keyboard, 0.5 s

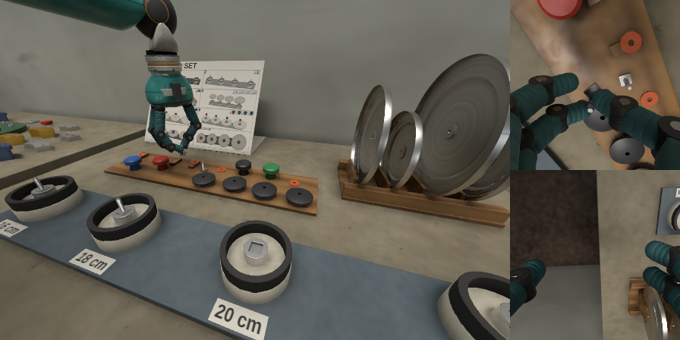R 463 -105 -32, -1 100 0, -95 -1 30, 80, tips 0 -49 145, 12 48 147, -12 48 147. L -171 154 401, 0 100 1, 74 -1 67, 4, tips 0 6 141, 12 -21 147, -12 -10 144. Base. Head 18 29. Camera 234, 0 48 88, 100 0 0

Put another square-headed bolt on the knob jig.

L> d57 r25 s82 k2 e3 j1 x2
